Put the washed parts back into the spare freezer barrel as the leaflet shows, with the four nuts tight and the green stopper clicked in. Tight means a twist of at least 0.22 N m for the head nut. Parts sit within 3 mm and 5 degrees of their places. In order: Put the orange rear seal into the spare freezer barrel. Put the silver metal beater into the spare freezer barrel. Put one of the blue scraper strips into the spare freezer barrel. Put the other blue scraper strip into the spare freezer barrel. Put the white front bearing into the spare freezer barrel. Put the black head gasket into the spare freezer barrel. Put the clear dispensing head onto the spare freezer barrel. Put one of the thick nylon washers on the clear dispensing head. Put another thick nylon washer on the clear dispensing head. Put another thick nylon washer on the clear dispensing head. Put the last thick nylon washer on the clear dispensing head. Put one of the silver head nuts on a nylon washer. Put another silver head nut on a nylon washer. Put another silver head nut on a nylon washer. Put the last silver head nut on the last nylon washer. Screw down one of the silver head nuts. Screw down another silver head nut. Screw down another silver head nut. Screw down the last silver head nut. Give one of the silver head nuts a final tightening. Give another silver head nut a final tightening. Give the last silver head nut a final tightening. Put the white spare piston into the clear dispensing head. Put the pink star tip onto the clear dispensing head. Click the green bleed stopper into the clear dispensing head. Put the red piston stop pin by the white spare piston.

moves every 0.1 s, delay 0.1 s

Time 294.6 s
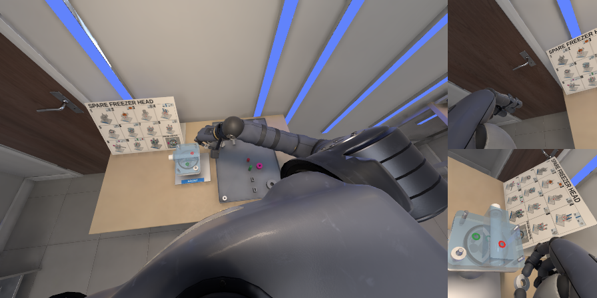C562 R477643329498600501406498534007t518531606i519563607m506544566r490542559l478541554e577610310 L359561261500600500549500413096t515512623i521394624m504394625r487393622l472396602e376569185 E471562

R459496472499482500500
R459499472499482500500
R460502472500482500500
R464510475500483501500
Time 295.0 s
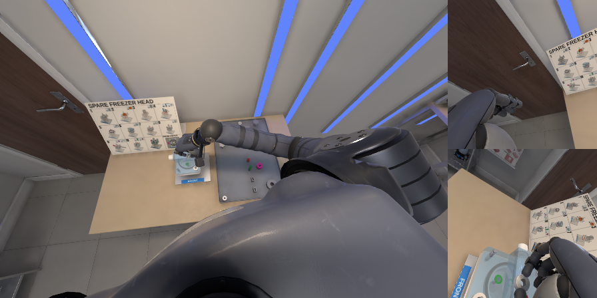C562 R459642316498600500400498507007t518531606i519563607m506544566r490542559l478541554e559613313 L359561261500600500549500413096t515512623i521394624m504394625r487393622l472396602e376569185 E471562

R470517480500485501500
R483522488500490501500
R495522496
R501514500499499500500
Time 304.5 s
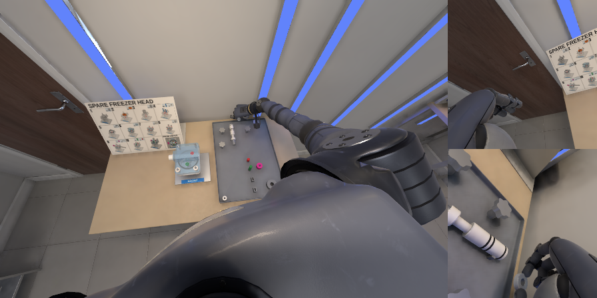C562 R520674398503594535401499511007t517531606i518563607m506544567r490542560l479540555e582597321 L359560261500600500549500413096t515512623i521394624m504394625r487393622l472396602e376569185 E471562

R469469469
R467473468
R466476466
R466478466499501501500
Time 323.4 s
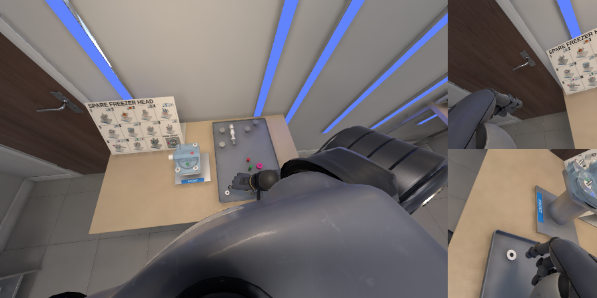C562 R521677291513599496405514527072t515488623i515606623m506544574r490540566l478539559e612594283 L359560261500600500549500413096t515512623i521394624m504394625r487393622l472396602e376569185 E471562

hold
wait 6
R499496500501491501500t500513502i500485502
R498492499501481502500t500517501i500482498
R495491500500476503500t500515499i500484496
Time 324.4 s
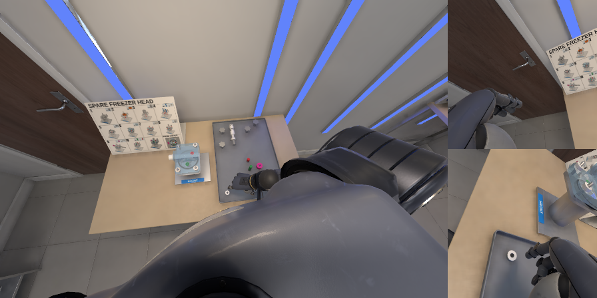C562 R520675291512599499402512514055t515498625i515593625m506544574r490540566l478539559e612592289 L359560261500600500549500413096t515512623i521394624m504394625r487393622l472396602e376569185 E471562

R491493501499474504500t500510493i500487485
R489496502499473504500t500510487i501489485
R487499501499474503500t500510485i501490489
R485502501499474504500t501511488i502491496
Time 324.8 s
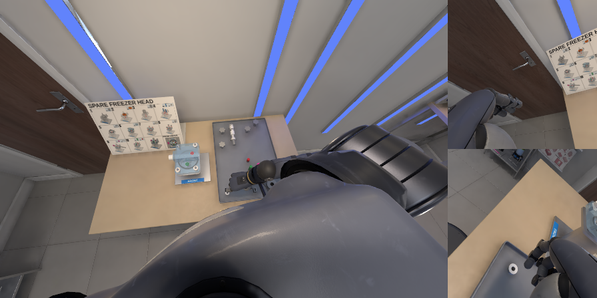C562 R516673291507600502402508479035t516511616i516578610m506544574r490540566l478539559e607590303 L359560261500600500549500413096t515512623i521394624m504394625r487393622l472396602e376569184 E471562

R484505501498473504500t501511493i500498499
R484508502498473503500t500503498i500496500
R485513502498474503500t500504499
R486519501497474503500
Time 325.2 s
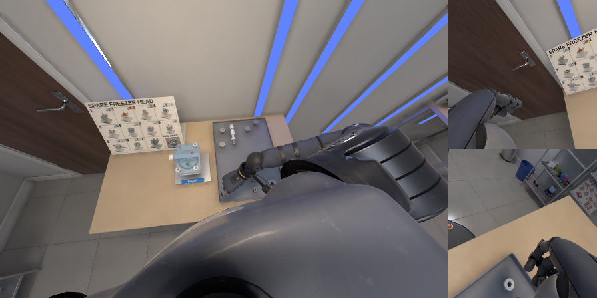C562 R509676292502600502418502442022t516521607i517572608m506544574r490540566l478539559e596593314 L359560261500600500549500413096t515512623i521394624m504394625r487393622l472396602e376569185 E471562

R487524501497476502500
R492526501498483502500t500499500i500498499m500500499
R497525500499491501500t501501500i500500499m500500499
R500515500i500498499r500500499
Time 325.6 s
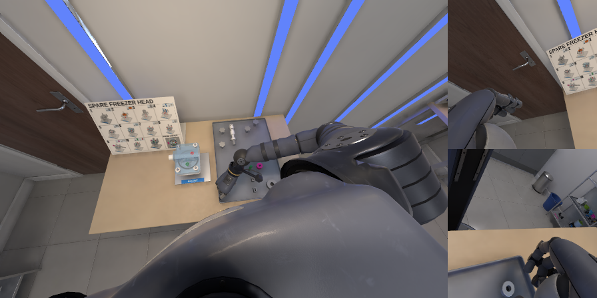C562 R505686292499600498439497421020t516522606i517570608m506544574r490540566l478539559e585600317 L359561261500600500549500413096t515512623i521394624m504394625r487393622l472396602e376569184 E471562

Ri500501500m500500501r501500500
Rm500500501
R500500500r500500501
R500501500
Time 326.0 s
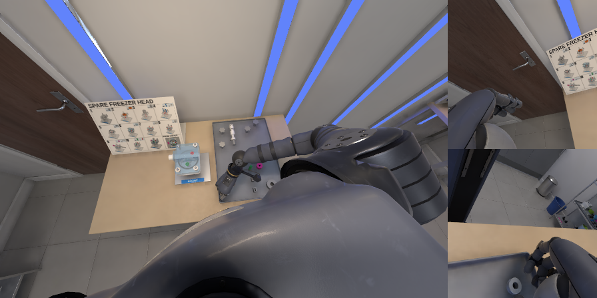C562 R505689292499600498440497420018t517523606i517570607m506544575r490540566l478539559e584600317 L359560261500600500549500413096t515512623i521394624m504394625r487393622l472396602e376569185 E471562

R499507499
R498512499t500501500
R498513499t500502500i500498500m500500499r500500499
R499510499m500500499r500500499
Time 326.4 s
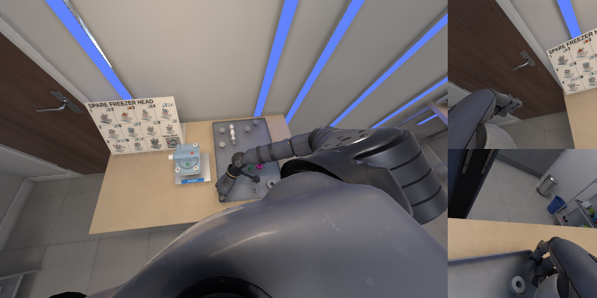C562 R504694292499600498440498420017t517525606i517570607m506544574r490540566l478539559e582602316 L359560261500600500549500413096t515512623i521394624m504394625r487393622l472396602e376569185 E471562

R500506499
Rm500500501r500500501
Rt500501500i500498500m500499500r500501500
Rt500504500i501496499m500500497r500500497l501500498
Rt500504499i501495498
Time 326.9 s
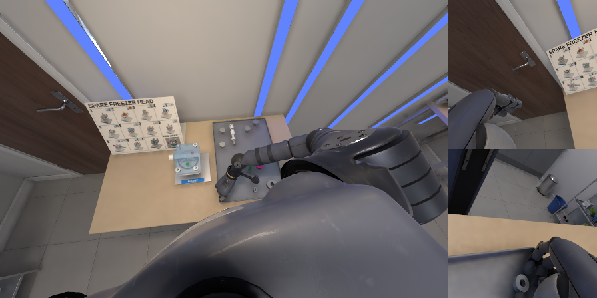C562 R504694292499600498440498420014t517526606i517567607m506543573r490541565l479539559e582603315 L359560261500600500549500413096t515512623i521394624m504394625r487393622l472396602e376569185 E471562

Rt500504499m500500497r500500497l501501497
Rt500503500i500497500m500500497r500500497l501500497
Rm500500497
Rt500502500i500498500m500500497r500500497l500500498
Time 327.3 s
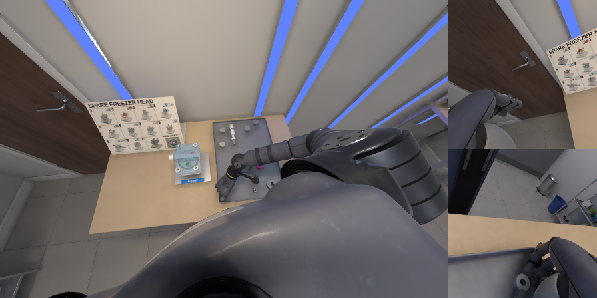C562 R504695291499600498440498420008t517530605i518563606m506544569r490540561l479539555e582603315 L359560261500600500549500413096t515512623i521394624m504394625r487393622l472396602e376569185 E471562

Rt501503499i501497499m500500497r500500497l500500498
R500496500m500500497l500500498
R500490500i500497500m500500497r500501498l500501498
R499480502t500502500m500501498
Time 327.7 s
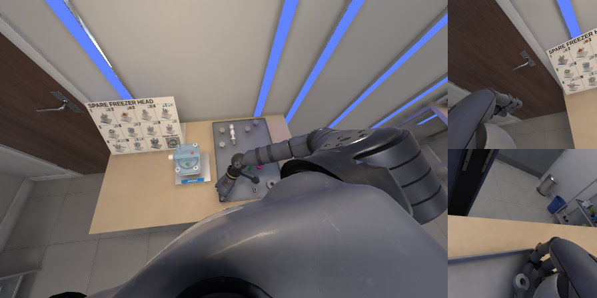C562 R504692291499600498440497420007t518531605i518563607m506544565r490540558l479540553e583602316 L359560261500600500549500413096t515512623i521394624m504394625r487393622l472396602e376569185 E471562

R497470503500502500500
R493462506500503500500m500501501r499501500l500501500
R488457510500504500500
R483455514500504500500m500500502r500501501l500500501
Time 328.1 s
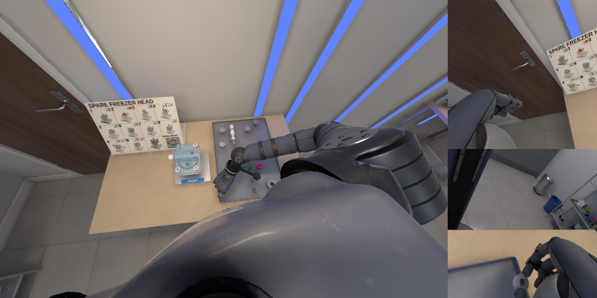C562 R501677294498600498437498423007t518531606i518563607m506545565r490542558l478541552e586597319 L359560261500600500549500413096t515512623i521394624m504394625r487393622l472396602e376569185 E471562

R479457517500504500500
R476460520499504500500r500500501
R473463521499503500500
R471465523500503500500
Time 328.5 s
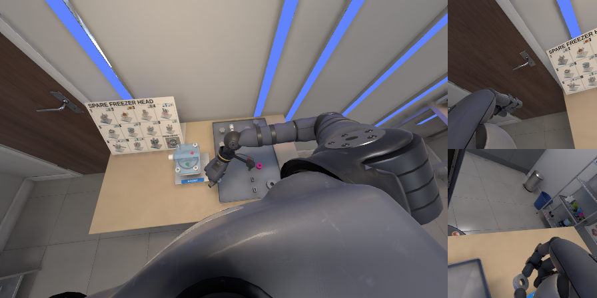C562 R491659302498600498433497426007t518531606i518563607m506544566r490542559l478541553e582593325 L359560261500600500549500413096t515512623i521394624m504394625r487393622l472396602e376569185 E471562

R469467525500504500500
R468470526500504500500
R467473527500504500500
R465476528500504500500
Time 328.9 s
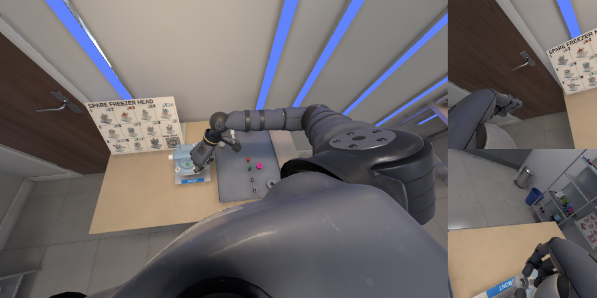C562 R475644315498600498428497431007t518531606i518563607m506544566r490542559l478541553e571592332 L359560261500600500549500413096t515512623i521394624m504394625r487393622l472396602e376569185 E471562

R464479529500504500500
R463482530500504500500
R462485531500504500500e463492512
R462492531501504500500
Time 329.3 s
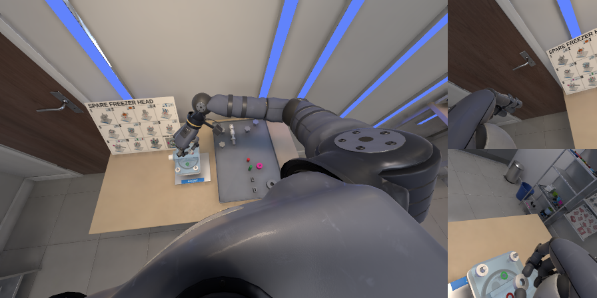C562 R460637327498600498424497435007t518531606i518563607m506544566r490542559l478541553e555590337 L359560261500600500549500413096t515512623i521394624m504394625r487393622l472396602e376569185 E471562

R462500531501504500500t499501500l501500501
R467513527500504500500
R477528519500504500500
R487535511
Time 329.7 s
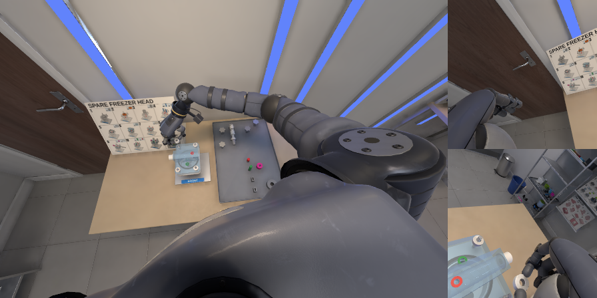C562 R446642338499600497421497439008t517531607i518563607m506544566r490542559l479541554e540590337 L359560261500600500549500413096t515512623i521394624m504394625r487393622l472396602e376569184 E471562

R496532504
R501521500
R501509499
R501502500
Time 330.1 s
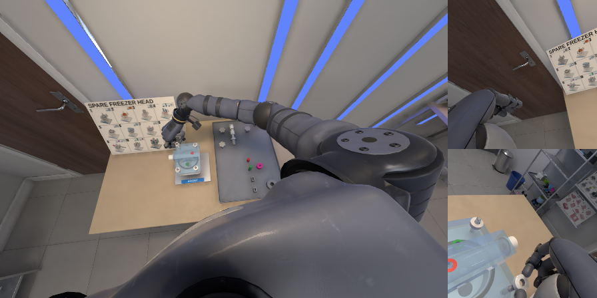C562 R445652339499600498420498440008t517531607i518563607m506544566r490542559l479541554e537593334 L359560261500600500549500413096t515512623i521394624m504394625r487393622l472396602e376569185 E471562

hold
hold
R500501500501500499500
R500501500501500498500
R500502500501500497500
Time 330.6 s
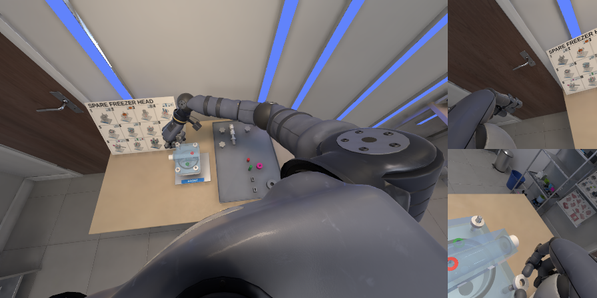C562 R445652339500600499420499440008t517531607i518563607m506544566r490542559l479541554e536593334 L359560261500600500549500413096t515512623i521394624m504394625r487393622l472396602e376569185 E471562

R500504501
R500505501
R500505500
R501505499
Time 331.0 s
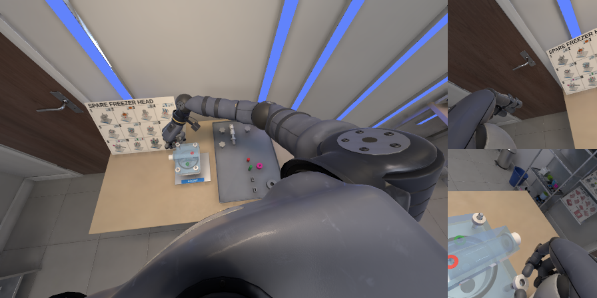C562 R445654339502600499420501440008t517531607i518563607m506544566r490542559l479541554e535593334 L359560261500600500549500413096t515512623i521394624m504394625r487393622l472396602e376569185 E471562

R501505500
R500506500
R499505500
R500504500
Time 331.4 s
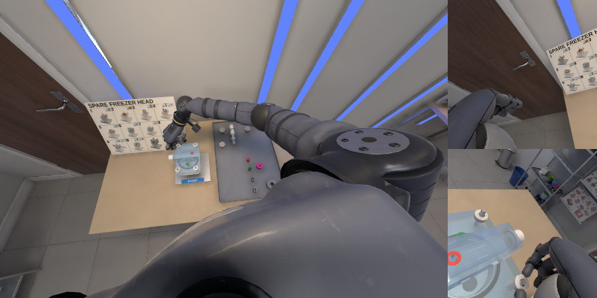C562 R445657339502600499420501440008t517531607i518563607m506544566r490542559l479541554e535594333 L359560261500600500549500413096t515512623i521394624m504394625r487393622l472396602e376569185 E471562

hold
hold
hold
hold
Ri501498499
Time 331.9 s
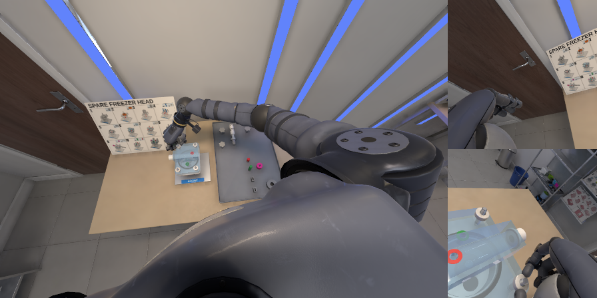C562 R445657339502600499420501440008t517531607i518563607m506544566r490542559l479541554e535594333 L359560261500600500549500413096t515512623i521394624m504394625r487393622l472396602e376569185 E471562

Rt500501500i500499500
Rt500499500i500501500
Rt500498500i499502500
Rt500496500i500504500
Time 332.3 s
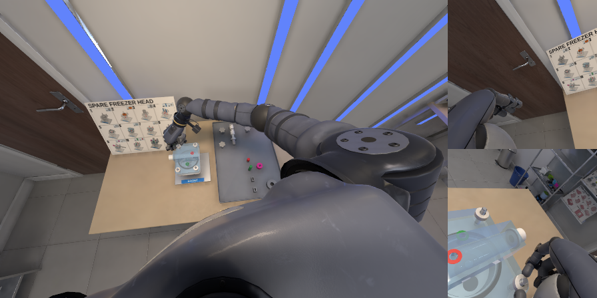C562 R445657339502600500420501440009t517530607i518564608m506544566r490542559l479541554e535594333 L359560261500600500549500413096t515512623i521394624m504394625r487393622l472396602e376569185 E471562

Rt500495501i500504500
Rt500496500i500504500m500499504r500500502l500500502
Ri499503500m500499505l500499504
Rt500499499m500500506
